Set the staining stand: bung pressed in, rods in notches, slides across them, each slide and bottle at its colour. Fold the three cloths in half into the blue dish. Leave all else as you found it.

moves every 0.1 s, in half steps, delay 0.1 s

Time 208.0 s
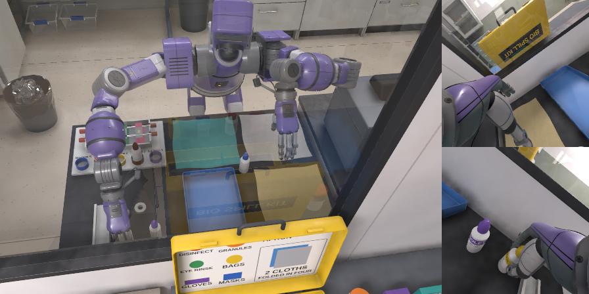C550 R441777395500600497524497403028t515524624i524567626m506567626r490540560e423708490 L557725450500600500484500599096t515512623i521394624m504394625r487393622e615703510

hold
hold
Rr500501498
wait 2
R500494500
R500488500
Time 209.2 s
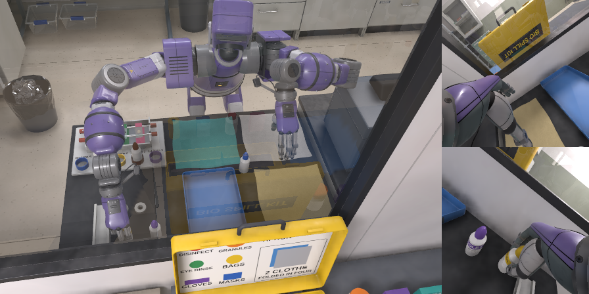C550 R441770395500600497524497403028t515524624i524567626m506567626r490542556e423706491 L557725450500600500484500599096t515512623i521394624m504394625r487393622e615703510

R498460514
R492472526
R490482536
R486492546t503513497r500501500
R486496552500498500500
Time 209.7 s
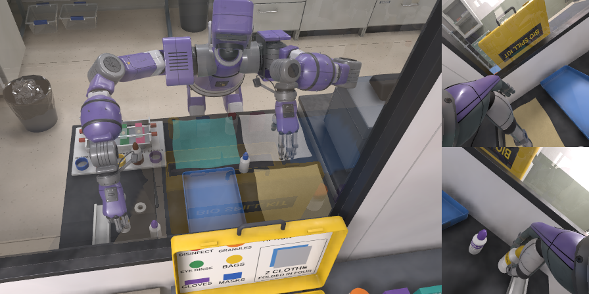C550 R439763401500600497524497403028t515524624i524567626m506567626r490542556e420700496 L557725450500600500484500599096t515512623i521394624m504394625r487393622e615703510

R486500552
R486500554502498498500
R486500554502498498500
R484500554e470498546
R484500554502498500500t500513497i499492498
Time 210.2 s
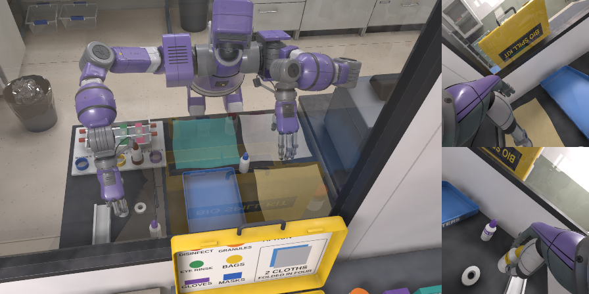C550 R435763415501600497526497403028t517524625i524567626m506567625r490543556e411698508 L557725450500600500484500599096t515512623i521394624m504394625r487393622e615703510

R486500554
R486500554500498500500
R486500554500498500500
R486500552
R486500552502498500500
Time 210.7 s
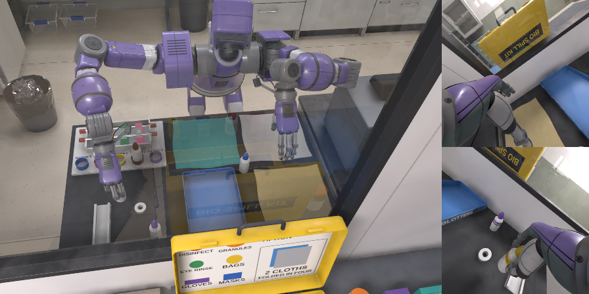C550 R431763429501600497527497404028t516524624i524567626m506567625r490543556e402701522 L557725450500600500484500599096t515512623i521394624m504394625r487393622e615703510

R484500552e476522552
R486500554502498500500
R486498554
R488500554502498500500
R486498554
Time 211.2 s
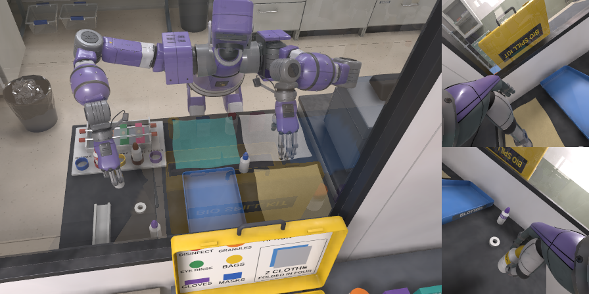C550 R428763442501600497528497404028t516524624i524567626m506567625r490543556e396705535 L557725450500600500484500599096t515512623i521394624m504394625r487393622e615703510

R486500556500498500500
R488500554500498500500
R492500554502498500500
R492498554502498500500
R492498554
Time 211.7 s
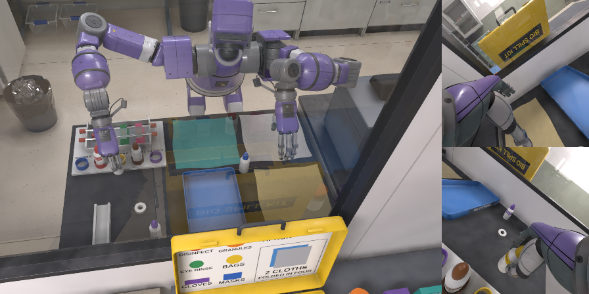C550 R425763457501600497530497405028t516524624i524567626m506567625r490543556e398698549 L557725450500600500484500599096t515512623i521394624m504394625r487393622e615703510

R492500554500498500500
R492500554502496500500
R492500548
R494502542
R496508528500498500500
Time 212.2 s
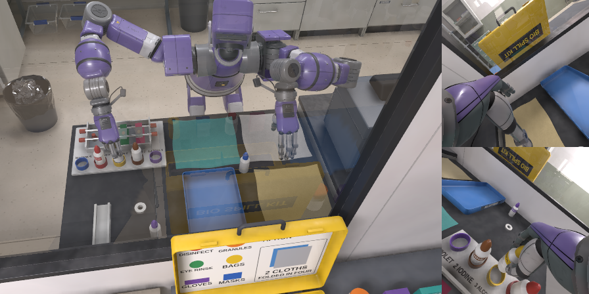C550 R422763470501600498532497405028t516524624i524567626m506567625r490543556e400695562 L557725450500600500484500599096t515512623i521394624m504394625r487393622e615703510

R496514514
R498518504
R500514500
R502508500
hold
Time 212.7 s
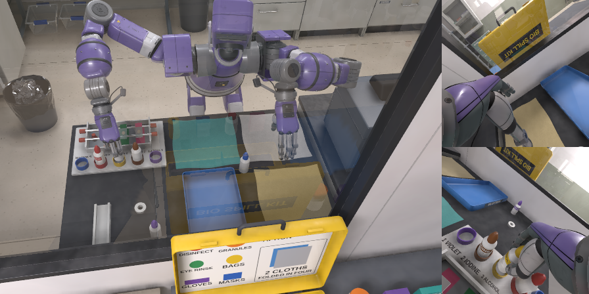C550 R422766473501600497533497406028t516524624i524567626m506567625r490543556e401696565 L557725450500600500484500599096t515512623i521394624m504394625r487393622e615703510

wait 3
R498500500
R498504500t499513497
R498506502498500498500
R496510502
R496510502498500498500
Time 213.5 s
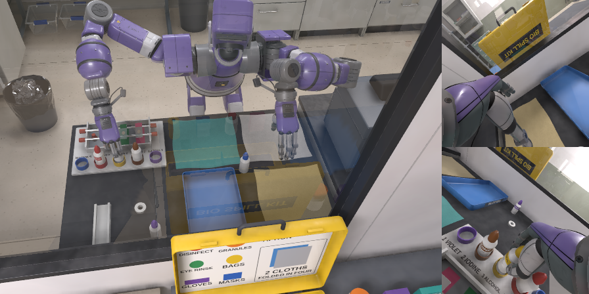C550 R422767473502600497533497406028t515524624i524567626m506567625r490543556e401696565 L557725450500600500484500599096t515512623i521394624m504394625r487393622e615703510

R498512500
R500512500
R500512500t502513497
R500512500
R500512500
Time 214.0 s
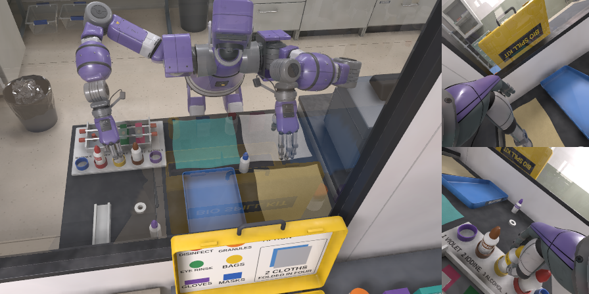C550 R421770473503600496533496406028t515524624i524567626m506567625r490543556e400697565 L557725450500600500484500599096t515512623i521394624m504394625r487393622e615703510

R500512500
R500510500
R500508500
R500506500
hold
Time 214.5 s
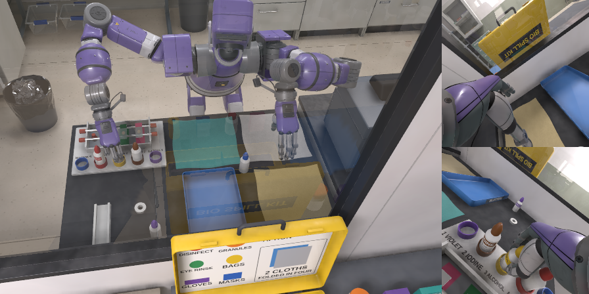C550 R421773473503600496533496406028t515524624i524567626m506567625r490543556e400698564 L557725450500600500484500599096t515512623i521394624m504394625r487393622e615703510

hold
R500500500
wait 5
Rt501507499i499496499m500497499
Rt500501500i500499500m500499500
Rt500499500i500501500m500501500
Rt500499500i500502500m500502500
Rt500498500i500502500m500502500
Rt500498500i500503500m500503500
Rt500493500i500508500m500508500r500499503
Rt500492500i500510500m500510500r500498506
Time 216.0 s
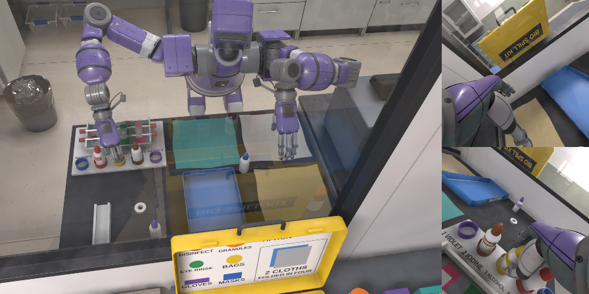C550 R421773473503600496533496406036t515520625i524571626m506571626r490543556e400698564 L557725450500600500484500599096t515512623i521394624m504394625r487393622e615703510

Rr500497507
Rr500499506
hold
Rr500500502
hold
Rr500500501
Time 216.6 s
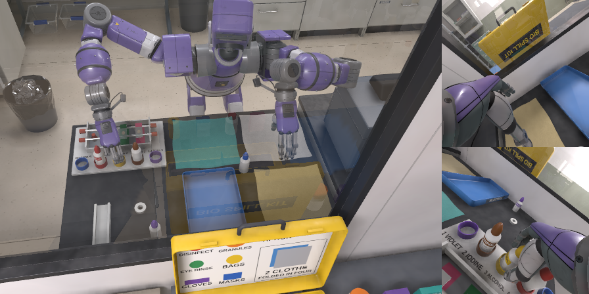C550 R421773473503600496533496406052t515513625i524580626m506580626r490540566e400698564 L557725450500600500484500599096t515512623i521394624m504394625r487393622e615703510

Rr500500501
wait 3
R500494500t500498500i500502500m500502500
R500486500
R500476500
R500468500
R500460500
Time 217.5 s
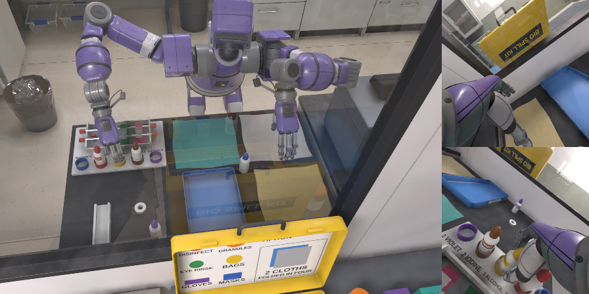C550 R421770473503600496533496406055t515511625i524582626m506582626r490540566e400697565 L557725450500600500484500599096t515512623i521394624m504394625r487393622e615703510

R500452500
R500444498
R502442496
R508452484
R514468470500498500500
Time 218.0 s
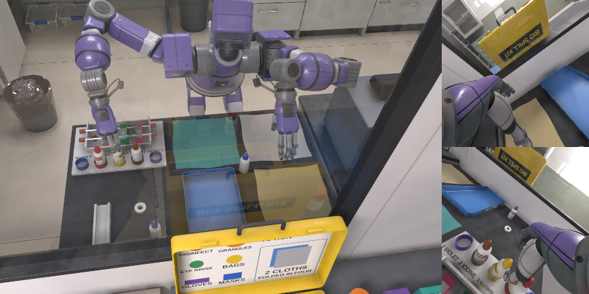C550 R422756472503600496533496406056t515511625i524582626m506582626r490540566e401696568 L557725450500600500484500599096t515512623i521394624m504394625r487393622e615703510

R522486454
R528496444500498502500
R532502442
R532502440500498502500
R530502440500498500500e492510430
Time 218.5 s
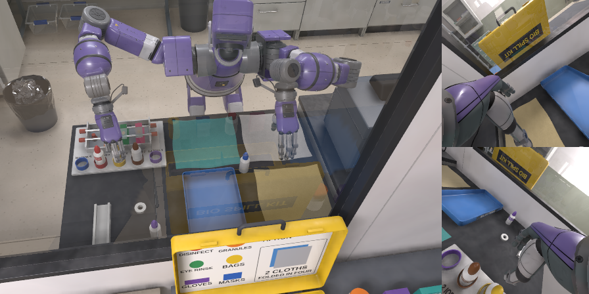C550 R428753460502600497534497406056t515511625i524582626m506582626r490540566e399696556 L557725450500600500484500599096t515512623i521394624m504394625r487393622e615703510

R530502440500496500500e496512430
R530502442e498516434
R532502442
R534500440498498500500
R534502442
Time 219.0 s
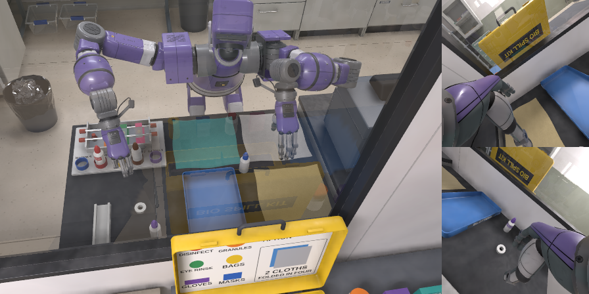C550 R436754444501600498536498407056t515511625i524582626m506582626r490540566e398700538 L557725450500600500484500599096t515512623i521394624m504394625r487393622e615703510

R534500442
R534500442498498500500
R534500442
R534500442498498500500
R536500440
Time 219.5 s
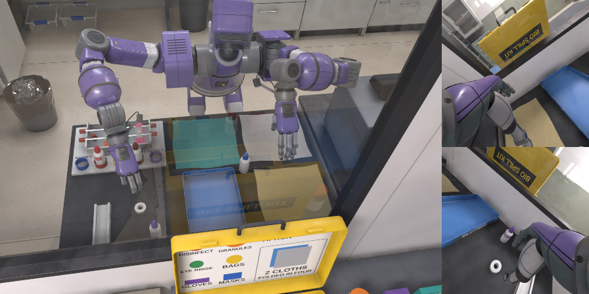C550 R445754429501600498538498407056t515511625i524582626m506582626r490540566e405696521 L557725450500600500484500599096t515512623i521394624m504394625r487393622e615703510

R536500442498498500500
R536500442
R534500442498498500500
R534502442
R534502442500498500500
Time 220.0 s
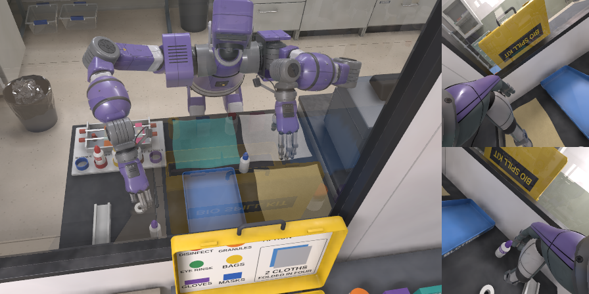C550 R454755414501600498539498408056t515511625i524582626m506582626r490540566e415692506 L557725450500600500484500599096t515512623i521394624m504394625r487393622e615703510

R534502444
R532506446498498500500
R524520456
R516534470
R508550486
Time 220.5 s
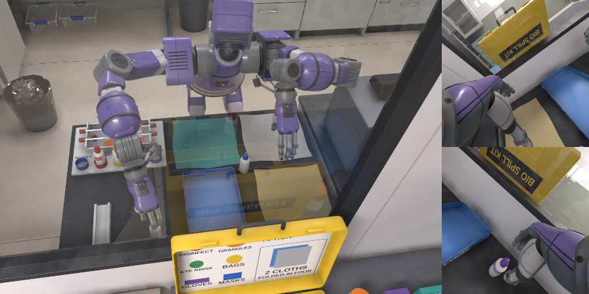C550 R462758401501600498541498409056t515511625i524582626m506582626r490540566e426695493 L557725450500600500484500599096t515512623i521394624m504394625r487393622e615703510

R502558496e504516488
R498562500e502516490
R500552500
R500544502
R500536500
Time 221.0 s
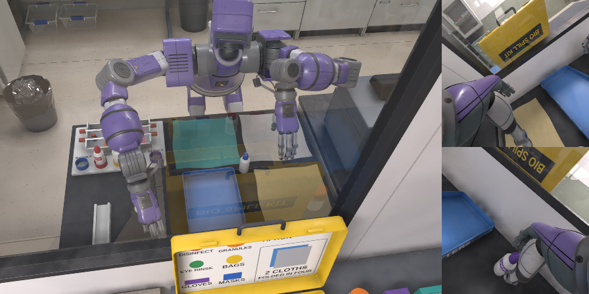C550 R463771400501600497541497409056t515511625i524582626m506582626r490540566e428700490 L557725450500600500484500599096t515512623i521394624m504394625r487393622e615703510

R500528500
R500520500
hold
R500504500
R500500500
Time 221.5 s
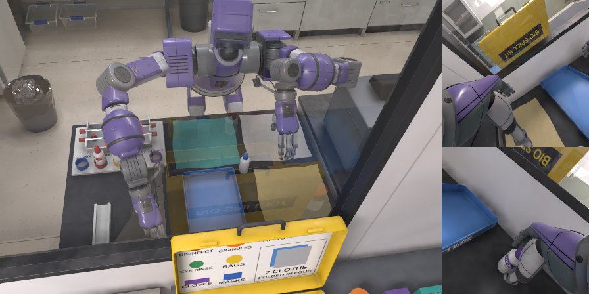C550 R463777400501600497541497409056t515511625i524582626m506582626r490540566e428703488 L557725450500600500484500599096t515512623i521394624m504394625r487393622e615703510

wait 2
Rt500505500i500495500m500495500
hold
Rt500505500i500495500m500495500
Rt500504500i500494500m500494500
Rt500504500i500494500m500494500
Rt500504500i500494500m500494500
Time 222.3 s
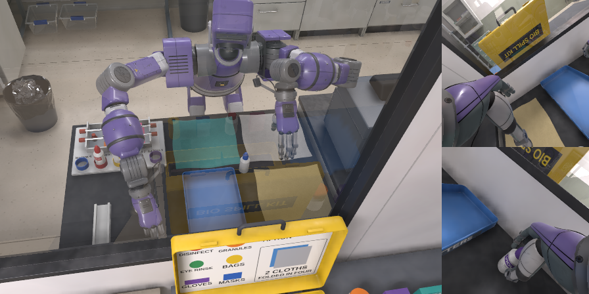C550 R463777400501600497541497409043t515517625i524575626m506575626r490540566e428703488 L557725450500600500484500599096t515512623i521394624m504394625r487393622e615703510

Rt500505500i500494500m500494500
Rt500505500i500494500m500494500
Rt500505500i500494500m500494500
Rt500501500m500499500
Rt500506499i499497499m500498499
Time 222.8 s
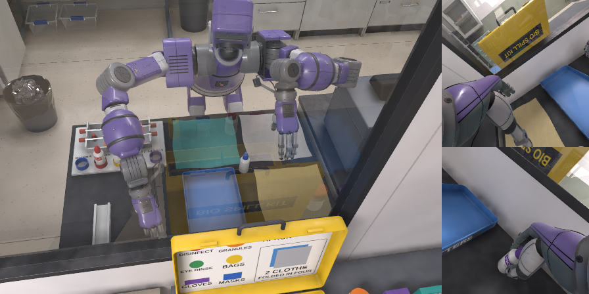C550 R463777400501600497541497409030t515521625i524566626m506567626r490540566e428703488 L557725450500600500484500599096t515512623i521394624m504394625r487393622e615703510

Rt501511498i499496499m500496498r500500497
Rt501515497i499495498m500494498
Rt501514497i499494498r500500497
Rt501514497i499492498m500493498r500500497
hold
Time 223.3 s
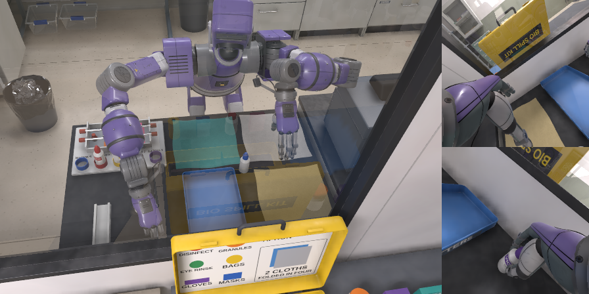C550 R463777400501600497541497409028t515523625i524566626m506566626r490540563e428703488 L557725450500600500484500599096t515512623i521394624m504394625r487393622e615703510

Rr500500497
hold
Rr500501497
hold
hold
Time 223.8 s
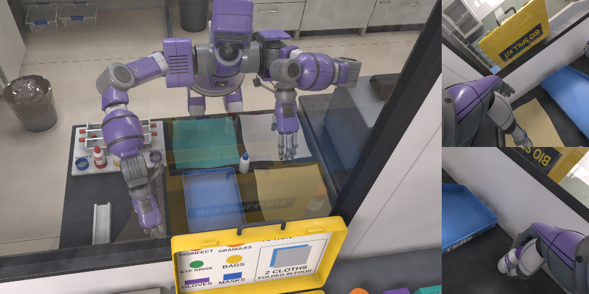C550 R463777400501600497541497409028t515523625i524566626m506566626r490541558e428703488 L557725450500600500484500599096t515512623i521394624m504394625r487393622e615703510

Rr500501498
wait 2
R500494500
R500488500
R500478500
R500472500
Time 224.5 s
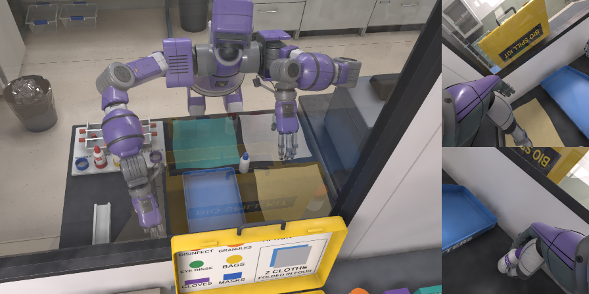C550 R463776400501600497541497409028t515523625i524566626m506566626r490542556e428702489 L557725450500600500484500599096t515512623i521394624m504394625r487393622e615703510

R500464500
R500460502
R500458508500498500500
R500462516500496500500
R498472530500492500500
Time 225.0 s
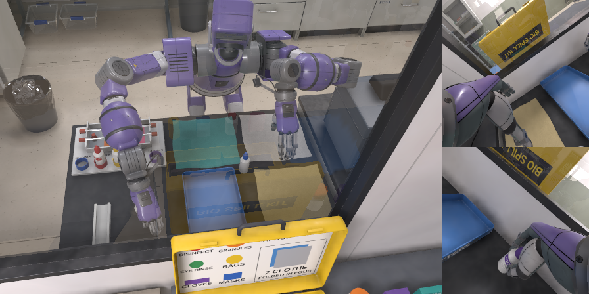C550 R463767401501600497541497409028t515523625i524566626m506566626r490542556e427699491 L557725450500600500484500599096t515512623i521394624m504394625r487393622e615703510

R496484542500488500500
R494496552502486500500
R496498556502484500500e464496538
R496500558502484498500e466496538
R496500558500486500500e464502540
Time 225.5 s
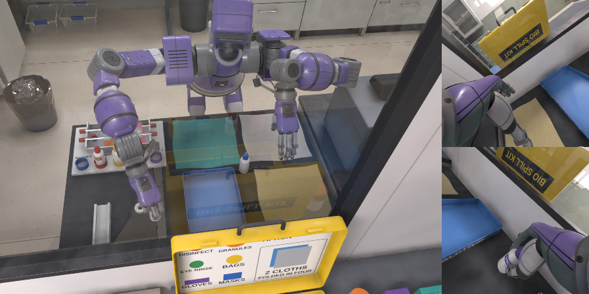C550 R462763412501600497550497414028t515523625i524566626m506566626r490542556e419697499 L557725450500600500484500599096t515512623i521394624m504394625r487393622e615703510

R496500558500486500500e462508540
R496500558502484500500
R496498556502484500500
R496500558502484500500
R498500558502484500500
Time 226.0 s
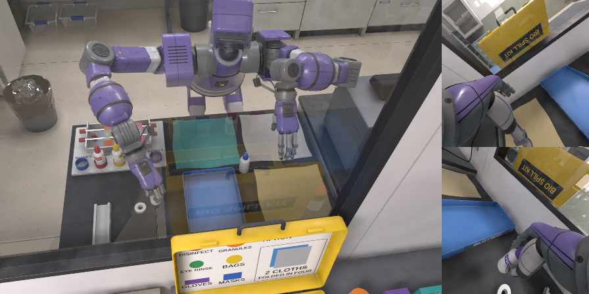C550 R461763427501600498561497421028t515523625i524566626m506566626r490542556e410699509 L557725450500600500484500599096t515512623i521394624m504394625r487393622e615703510

R496500558502484500500
R496500558500486500500
R496500556500486500500
R496500556502486500500
R496500556502486500500
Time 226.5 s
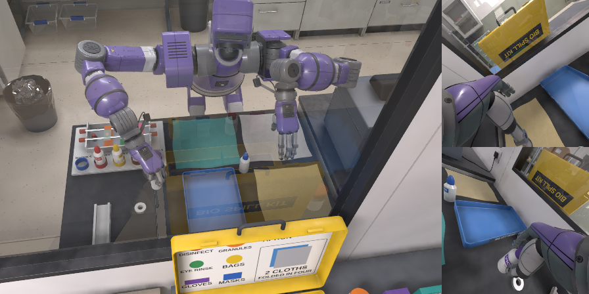C550 R460763442502600498571497430028t515523625i524566626m506566626r490542556e401706520 L557725450500600500484500599096t515512623i521394624m504394625r487393622e615703510

R494500558502486500500
R494500558502488500500
R494500558502490500500
R492500556502492500500
R490500556502492500500
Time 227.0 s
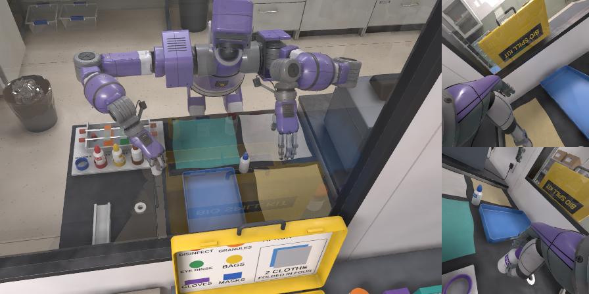C550 R458763457502600498579497439028t515523625i524566626m506566626r490542556e394726530 L557725450500600500484500599096t515512623i521394624m504394625r487393622e615703510

R490500558502494500500
R488500558502494500500
R488500556502494500500
R490502550502494502500
R492502542502494502500
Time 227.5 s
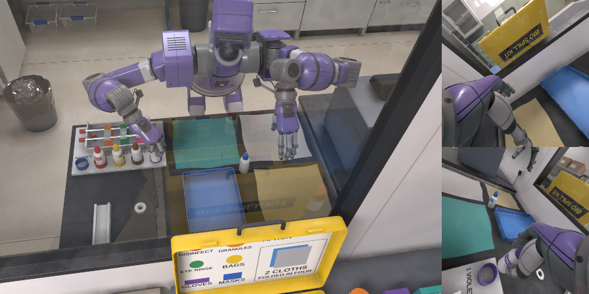C550 R456763471503600498583497444028t515523625i524566626m506566626r490542556e397753535 L557725450500600500484500599096t515512623i521394624m504394625r487393622e615703510

R494508530
R496514518
R498516506
R500516502
hold
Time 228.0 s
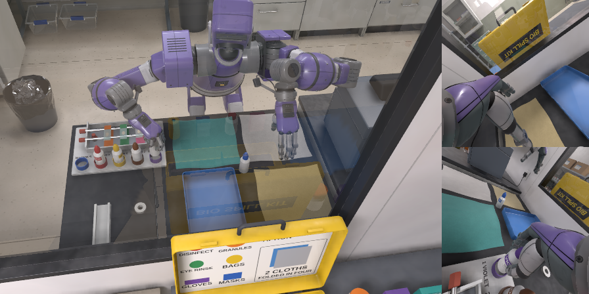C550 R454765478502600499584497446028t515523625i524566626m506566626r490542556e399760539 L557725450500600500484500599096t515512623i521394624m504394625r487393622e615703510

hold
hold
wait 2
R500502500
R498504500498500498500
R498506500
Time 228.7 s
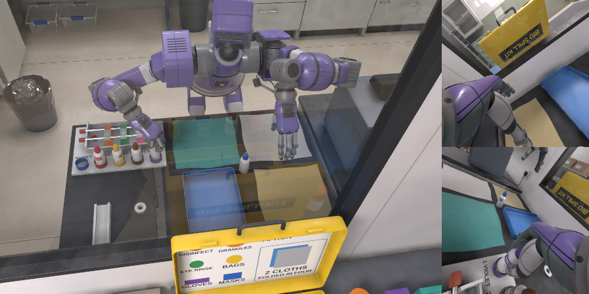C550 R454767478502600499584498446028t515523625i524566626m506566626r490542556e399761540 L557725450500600500484500599096t515512623i521394624m504394625r487393622e615703510

R500508500498500498500
R500512500
R500512500498500500500
R500512500
R500512500
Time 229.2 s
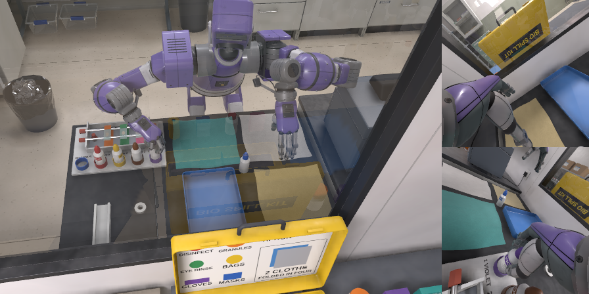C550 R454769478503600497584496446028t515523625i524566626m506566626r490542556e400764542 L557725450500600500484500599096t515512623i521394624m504394625r487393622e615703510

R500512500
R500512500
R500512500
R500510498
R500508498
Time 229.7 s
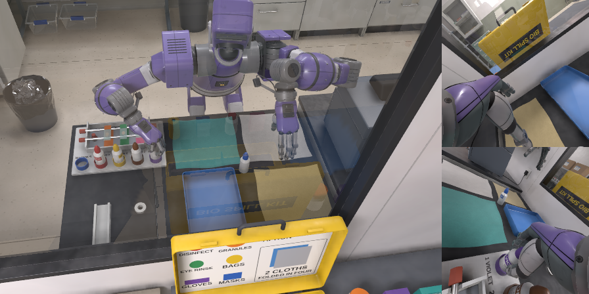C550 R454773478503600497584496446028t515523625i524566626m506566626r490542556e401766543 L557725450500600500484500599096t515512623i521394624m504394625r487393622e615703510

R500504500
R500500500
hold
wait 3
Rt502514497m500493497r500501500
Rt502513497
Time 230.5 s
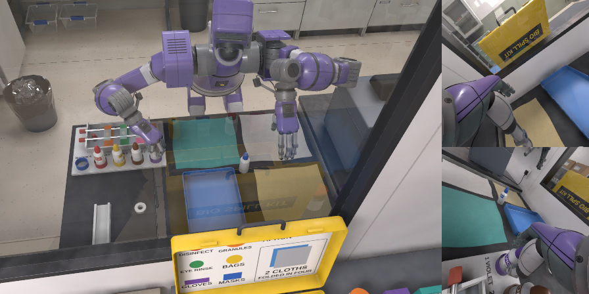C550 R454773478503600497584496446028t515523625i524566626m506566626r490542556e401766543 L557725450500600500484500599096t515512623i521394624m504394625r487393622e615703510

Rt501506499i499497499m500497499
Rt499500500i500501500m500500501r500499500
Rt500499500m500501500
Rt500499500i500502500m500502500
Rt500498500i500502500m500502500
Rt500497500i500503500m500504500
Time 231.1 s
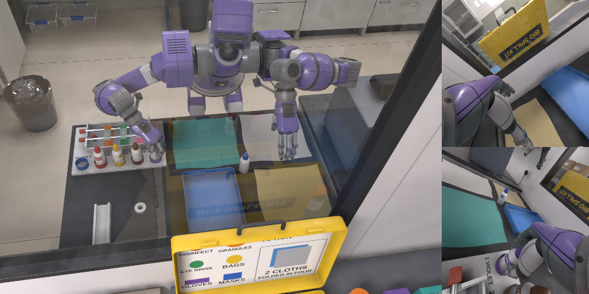C550 R454773478503600497584496446032t516521625i524568626m506568626r490542556e401766543 L557725450500600500484500599096t515512623i521394624m504394625r487393622e615703510

Rt500493500i500510500m500510500r500499504
Rt500492499i500512499m500511499r500498506
Rt500496499r500498506
Rt500499500i499503500r500500506
Rr500500504
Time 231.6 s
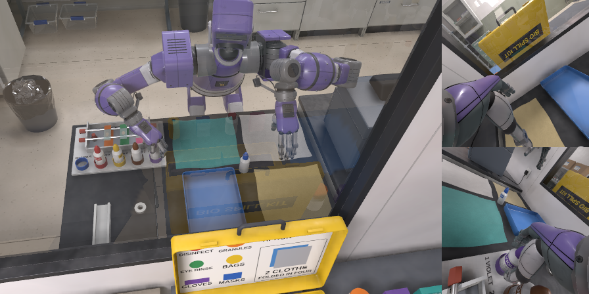C550 R454773478503600497584496446052t515513624i524580625m506580625r490540562e401766543 L557725450500600500484500599096t515512623i521394624m504394625r487393622e615703510

hold
Rr500500501
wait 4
R500494500 L504500498500504500500
R500486500 L510500498500510500500
R500478500 L516502496500516500500
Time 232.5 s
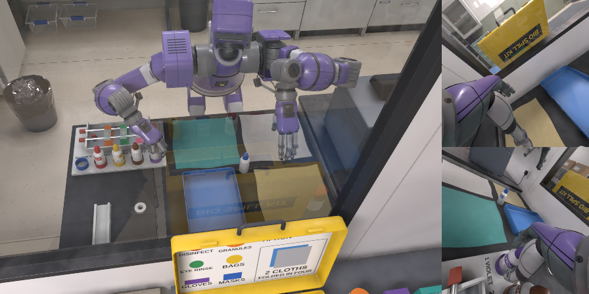C550 R454772478503600497584496446052t515513625i523580626m506580625r490540566e401766543 L557725450500600500486500599096t515512623i521394624m504394625r487393622e615703510

R500472500 L522502494500520500500
R500464500 L528504492500526500500
R502502502 L502500502500500500500
hold
hold
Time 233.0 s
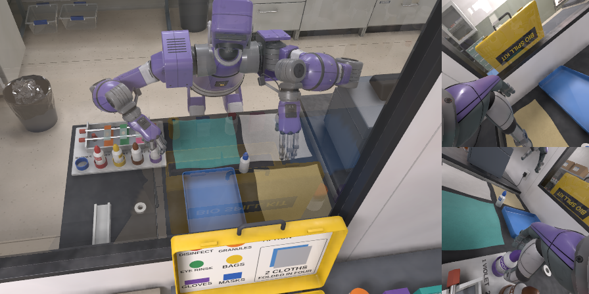C550 R454769478504600497584496446052t515513625i523580626m506580625r490540566e400763541 L558724449501600499493501600096t515512623i521394624m504394625r487393622e617704511

R502498500
hold
L502500500500500500500
Le500492504
hold
L500498502e502484510
hold
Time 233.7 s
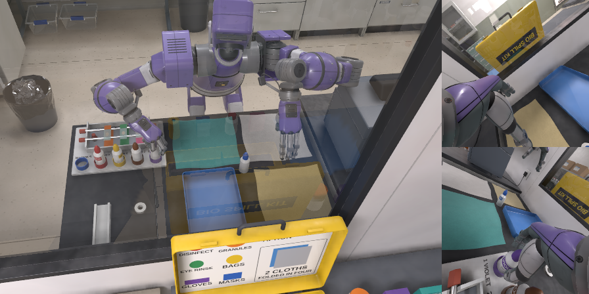C550 R454769478503600497584496446052t515513625i523580626m506580625r490540566e400764542 L559724450501600499493501600096t515512623i521394624m504394625r487393622e617703512

hold
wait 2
R500500500 L500500500
R500492500e498490502 L500490502e498508492
R500476500e496474504 L500476502e494514482
R500460500498500500500e496456504 L500460502e488506480
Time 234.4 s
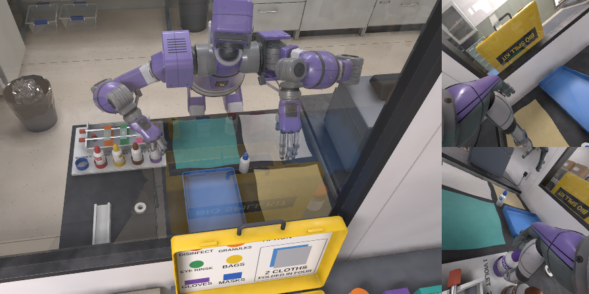C550 R454769478503600497584496446052t515513625i523580626m506580625r490540566e400763542 L559723450501600499493501600096t515512623i521394624m504394625r487393622e617702512

R500450500e494446502 L500448500e484496480
R500444500e492442500 L498444500498500500500e480488482
R500450500e494446500 L498450500e484484488
R500460500e498454502 L500460500e488482492
R500458500e498454502 L502458498e486480492
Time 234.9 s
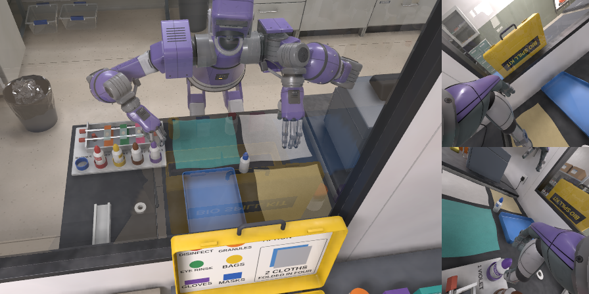C550 R454756478503600496584495446052t515513625i523580626m506580625r490540566e399750542 L558710450500600498493502600096t515512623i521394624m504394625r487393622e613701508

R500458500e498454502 L500460498e484480492
R500456500e498452500 L500458500e482482490
R500462500e498456502 L500464500e482486488
R500476500502500500500e500466506 L500478498502500500500e484496490
L500494498e486506490
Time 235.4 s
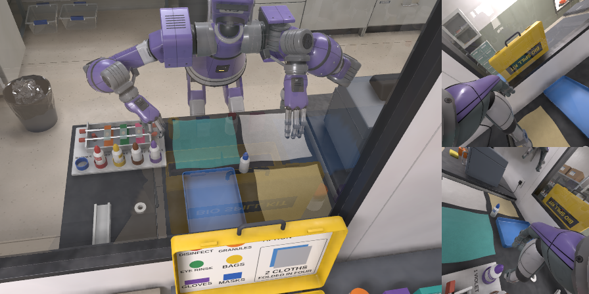C550 R454745478503600496584495446052t515513625i523580626m506580625r490540566e398738542 L558699450500600498493502600096t515512623i521394624m504394625r487393622e610696506

Le490512492
R500502500
hold
hold
hold
